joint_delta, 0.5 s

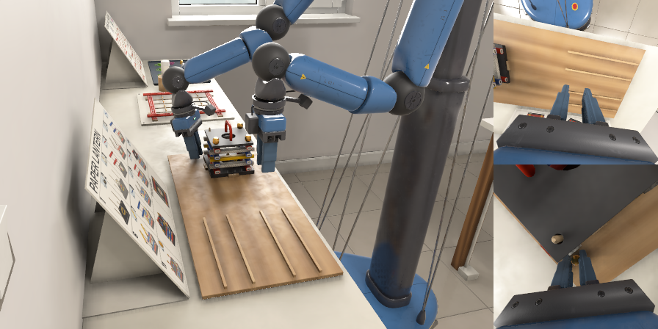R joints -6 35 35 8 -81 33, 554 -136 31, -21 12 -97, 49 87 0, 17. L joints 0 4 107 0 -112 0, 451 217 168, -1 0 -100, 0 100 0, 27. Torso joints 805. Base. Camera 721 1027 611, -24 -85 -47, -97 25 3

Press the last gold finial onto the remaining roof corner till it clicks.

R501455648501401523493 L500499501500500500500 B500500500
